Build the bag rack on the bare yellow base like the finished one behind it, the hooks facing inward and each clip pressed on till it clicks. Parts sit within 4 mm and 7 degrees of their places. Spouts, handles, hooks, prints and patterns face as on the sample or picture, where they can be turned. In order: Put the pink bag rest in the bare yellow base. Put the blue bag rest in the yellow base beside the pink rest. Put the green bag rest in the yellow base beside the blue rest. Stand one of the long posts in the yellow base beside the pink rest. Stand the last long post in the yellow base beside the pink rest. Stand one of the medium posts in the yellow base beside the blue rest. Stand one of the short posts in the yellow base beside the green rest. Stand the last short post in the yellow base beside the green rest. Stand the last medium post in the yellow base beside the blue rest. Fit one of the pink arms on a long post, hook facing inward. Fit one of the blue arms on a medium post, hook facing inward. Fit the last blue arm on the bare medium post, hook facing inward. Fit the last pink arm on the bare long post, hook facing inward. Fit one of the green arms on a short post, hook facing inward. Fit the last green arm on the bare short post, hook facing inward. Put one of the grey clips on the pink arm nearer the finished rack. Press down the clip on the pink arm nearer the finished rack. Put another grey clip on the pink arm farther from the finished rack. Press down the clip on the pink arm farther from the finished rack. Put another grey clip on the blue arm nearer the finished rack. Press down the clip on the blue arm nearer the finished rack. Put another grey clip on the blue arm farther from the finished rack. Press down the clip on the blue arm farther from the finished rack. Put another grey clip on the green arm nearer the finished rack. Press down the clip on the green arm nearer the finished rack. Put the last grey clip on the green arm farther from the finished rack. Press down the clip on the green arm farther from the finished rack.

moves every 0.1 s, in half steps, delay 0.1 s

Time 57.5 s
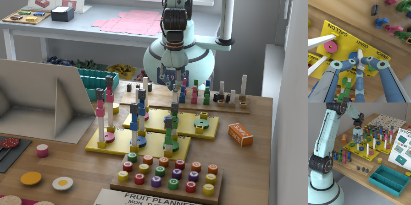C528 R519685632502600499597498477006t500490646i511506646m490506646e522571704

R500504500
R500512500
R500520500
R500524500
R500528500
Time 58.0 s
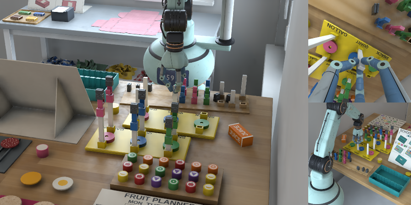C528 R519686632502600499597498477006t500491645i510506645m490506646e522572703

R500528500
R500524500
R500516500
hold
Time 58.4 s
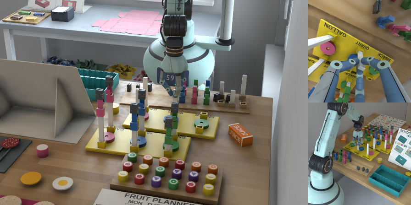C528 R519691632502600499597498477006t500491645i510506645m490506645e521573701

Rt500508496i486494493
hold
Rt500506497i489496495m511496495
R500506500t500502499i496498498m504499498
R500502500t500499500i501500500m499500500
Rt500497500i503501500m497501500
Rt500495500i504503500m496502500
Rt500488500i509506500m491505500
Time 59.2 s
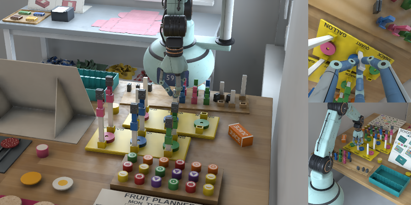C528 R519691632502600499597498477009t500490645i512507645m488507646e521573701

Rt500489501i508505501m493505501
R500498500i505503501m495503501
R500496500t500497501
R500484500t500499501
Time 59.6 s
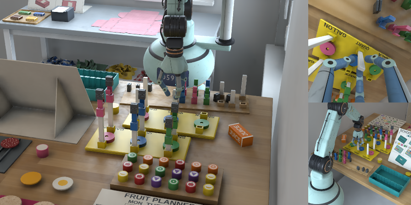C528 R519691632502600499597498477029t500478646i520512646m481511646e521573701

R500470500
R503456501
R512450504
R539456516500498500500
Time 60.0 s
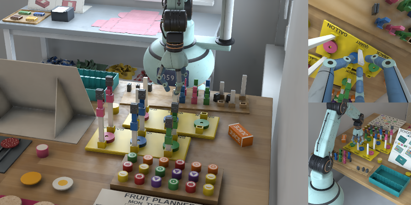C528 R520685632502600499597498477030t500477647i520512646m480511646e522571704

R569470527503496501500
R587484532503496501500
R592498534500496500500
R593504536500494500500
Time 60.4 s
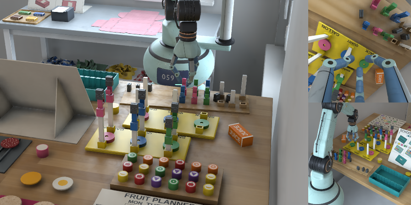C528 R535678638501600500598499479030t500477647i520512646m480511646e528566711

R593504536500494500500
R593504536502496499500
R595506535502496499500
R590514535500494500500
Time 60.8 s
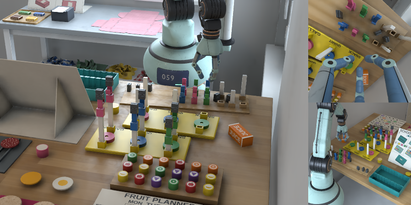C528 R556678646500600500599500483030t500477647i520512646m480511646e535565714

R585522532500494500500
R572536526
R558548520
R534546512
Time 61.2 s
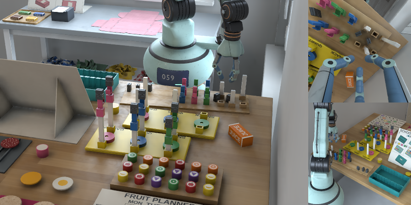C528 R573685653499600500599501486030t500477647i520512646m480511646e542567712

R513534506
R503518501
R500506500
hold
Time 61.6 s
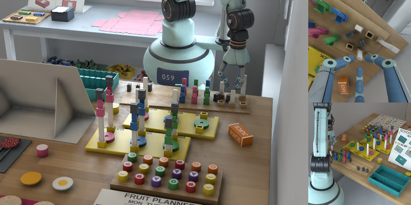C528 R576691654500600500599500486030t500477647i520512646m480511646e544569710

hold
R500510500500498500500
R500522500
R499530498500498500500
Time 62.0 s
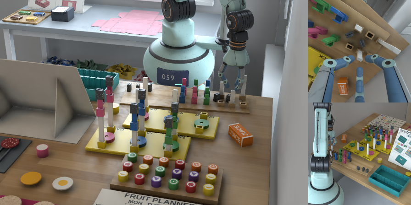C528 R576693654500600500599500487030t500477647i520512646m480511646e544569709

R499530498
R498528501
R500524500
hold
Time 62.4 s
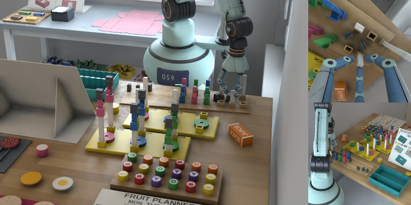C528 R576699654500600500599500487030t500477647i520512646m480511646e546572706

R500504500
hold
hold
Rt500512500i490494500m510494500
hold
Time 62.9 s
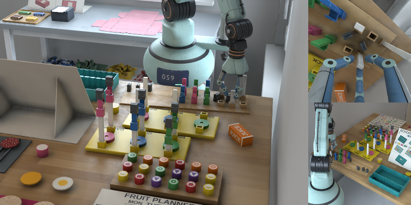C528 R576700654500600500599500487029t500477647i520512646m481511646e546573705

Rt500508500i493496500m507496500
Rt500504498i494497497m506496497
Rt500508496i490494494m510494494
Rt500512494i485491491m515491491
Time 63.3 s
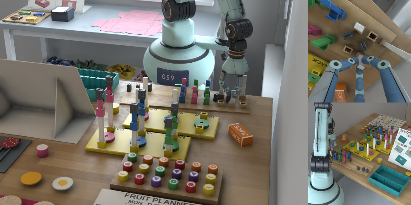C528 R576700654500600500599500487010t500488646i512507646m489506646e546573705

hold
Ri487493493m514493492
hold
hold
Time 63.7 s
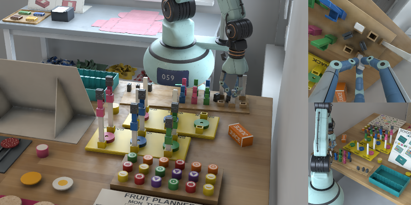C528 R576700654500600500599500487007t500490646i511506645m490505646e546573705

R500484500t500509495
R499466498
R489452487
R476448468
